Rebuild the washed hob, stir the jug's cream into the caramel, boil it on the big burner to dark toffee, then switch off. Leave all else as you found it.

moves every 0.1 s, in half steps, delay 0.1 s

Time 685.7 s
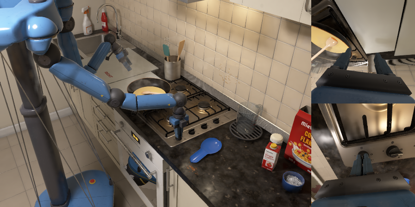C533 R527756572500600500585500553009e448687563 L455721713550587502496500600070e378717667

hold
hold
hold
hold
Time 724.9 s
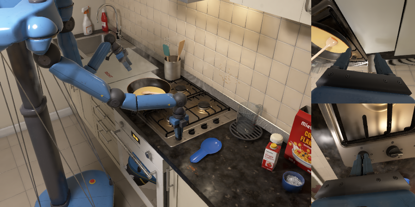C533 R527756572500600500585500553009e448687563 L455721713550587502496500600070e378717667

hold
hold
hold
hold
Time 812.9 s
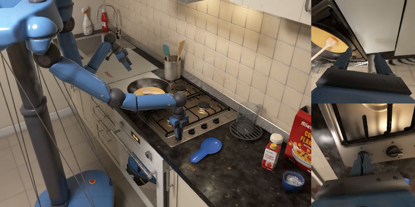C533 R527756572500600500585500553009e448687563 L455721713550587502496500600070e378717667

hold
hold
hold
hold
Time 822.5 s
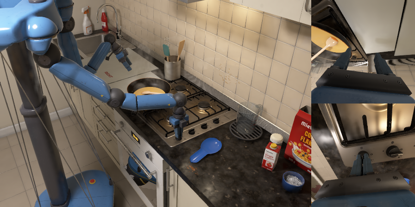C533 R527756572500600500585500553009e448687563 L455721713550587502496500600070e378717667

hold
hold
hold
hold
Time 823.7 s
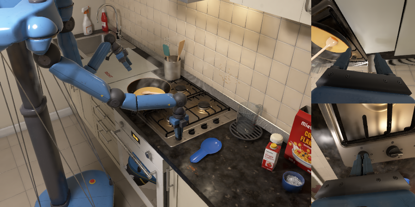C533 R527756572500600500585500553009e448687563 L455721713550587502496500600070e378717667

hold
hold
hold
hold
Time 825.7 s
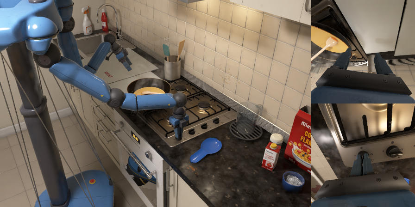C533 R527756572500600500585500553009e448687563 L455721713550587502496500600070e378717667

hold
hold
hold
hold
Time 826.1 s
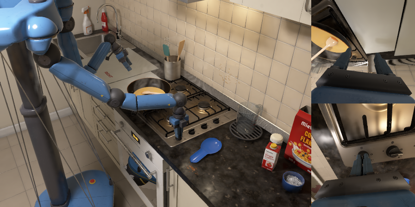C533 R527756572500600500585500553009e448687563 L455721713550587502496500600070e378717667

hold
hold
hold
hold
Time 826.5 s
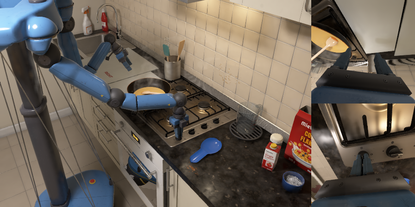C533 R527756572500600500585500553009e448687563 L455721713550587502496500600070e378717667

hold
hold
hold
hold
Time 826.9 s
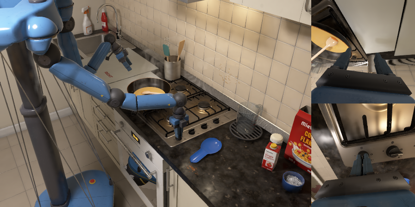C533 R527756572500600500585500553009e448687563 L455721713550587502496500600070e378717667

hold
hold
hold
hold
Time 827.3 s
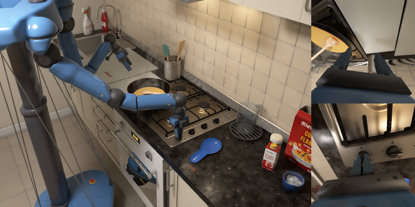C533 R527756572500600500585500553009e448687563 L455721713550587502496500600070e378717667

hold
hold
hold
hold
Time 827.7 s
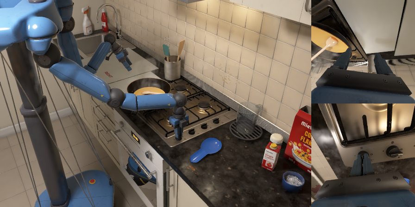C533 R527756572500600500585500553009e448687563 L455721713550587502496500600070e378717667

hold
hold
hold
hold
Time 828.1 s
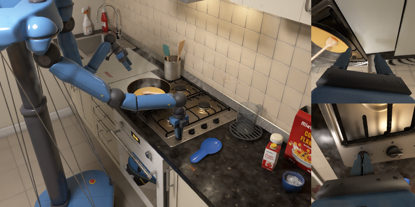C533 R527756572500600500585500553009e448687563 L455721713550587502496500600070e378717667

hold
hold
hold
hold
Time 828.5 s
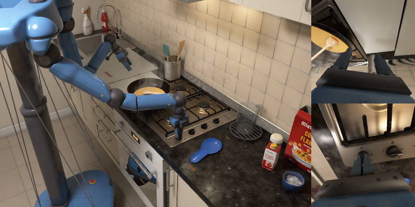C533 R527756572500600500585500553009e448687563 L455721713550587502496500600070e378717667

hold
hold
hold
hold
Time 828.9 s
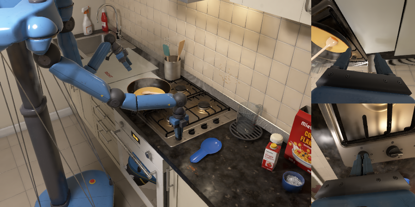C533 R527756572500600500585500553009e448687563 L455721713550587502496500600070e378717667

hold
hold
hold
hold
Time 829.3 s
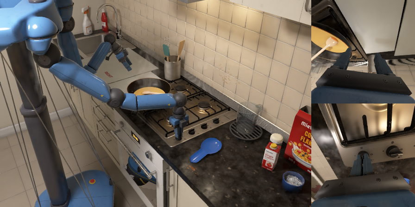C533 R527756572500600500585500553009e448687563 L455721713550587502496500600070e378717667

hold
hold
hold
hold
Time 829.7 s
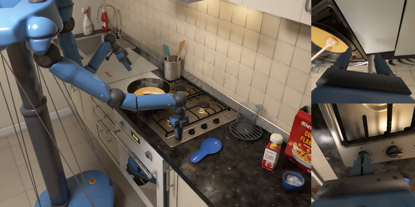C533 R527756572500600500585500553009e448687563 L455721713550587502496500600070e378717667

hold
hold
hold
hold
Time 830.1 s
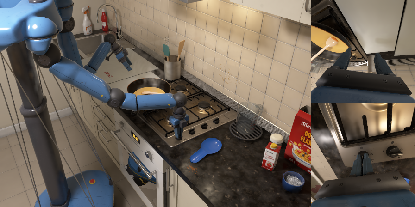C533 R527756572500600500585500553009e448687563 L455721713550587502496500600070e378717667

hold
hold
hold
hold
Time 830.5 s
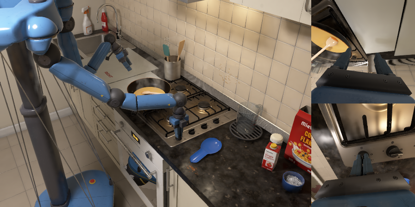C533 R527756572500600500585500553009e448687563 L455721713550587502496500600070e378717667

hold
hold
hold
hold
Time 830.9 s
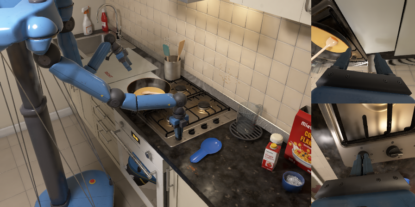C533 R527756572500600500585500553009e448687563 L455721713550587502496500600070e378717667

hold
hold
hold
hold
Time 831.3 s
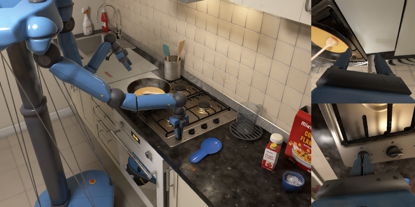C533 R527756572500600500585500553009e448687563 L455721713550587502496500600070e378717667

hold
hold
hold
hold
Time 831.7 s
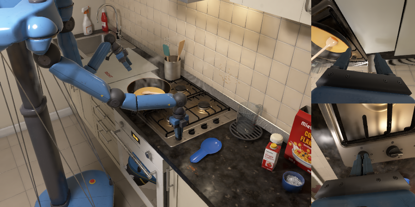C533 R527756572500600500585500553009e448687563 L455721713550587502496500600070e378717667

hold
hold
hold
hold
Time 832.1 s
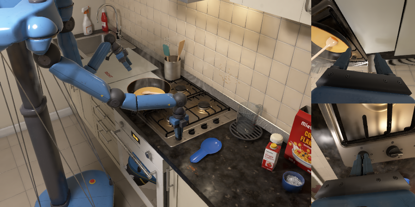C533 R527756572500600500585500553009e448687563 L455721713550587502496500600070e378717667

hold
hold
hold
hold
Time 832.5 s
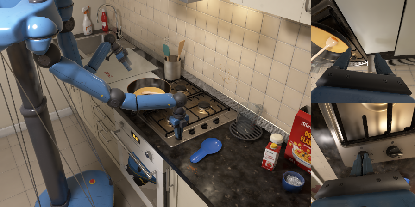C533 R527756572500600500585500553009e448687563 L455721713550587502496500600070e378717667

hold
hold
hold
hold
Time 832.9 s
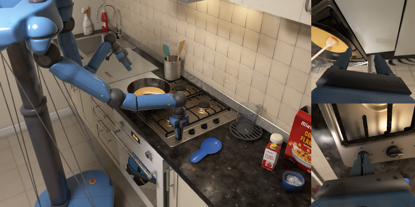C533 R527756572500600500585500553009e448687563 L455721713550587502496500600070e378717667

hold
hold
hold
hold
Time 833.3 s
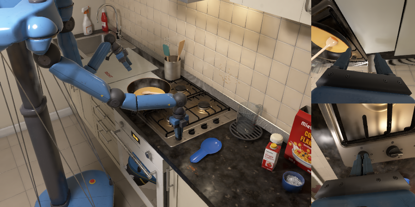C533 R527756572500600500585500553009e448687563 L455721713550587502496500600070e378717667

hold
hold
hold
hold
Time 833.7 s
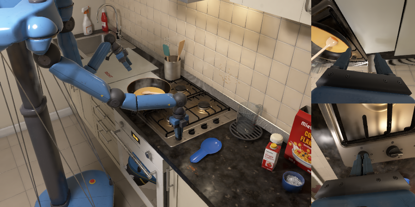C533 R527756572500600500585500553009e448687563 L455721713550587502496500600070e378717667

hold
hold
hold
hold
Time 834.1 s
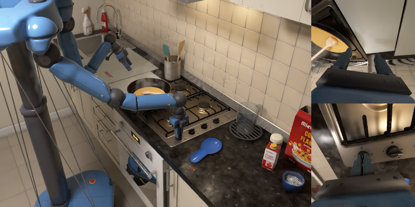C533 R527756572500600500585500553009e448687563 L455721713550587502496500600070e378717667

hold
hold
hold
hold
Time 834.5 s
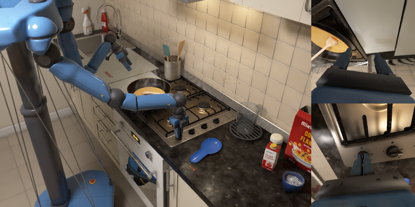C533 R527756572500600500585500553009e448687563 L455721713550587502496500600070e378717667

hold
hold
hold
hold
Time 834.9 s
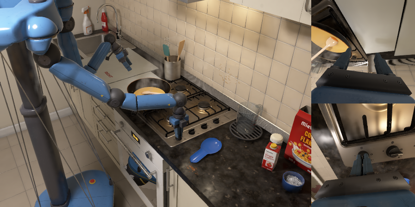C533 R527756572500600500585500553009e448687563 L455721713550587502496500600070e378717667

hold
hold
hold
hold
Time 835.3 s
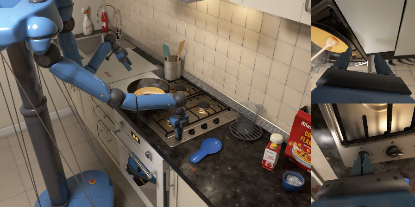C533 R527756572500600500585500553009e448687563 L455721713550587502496500600070e378717667

hold
hold
hold
hold
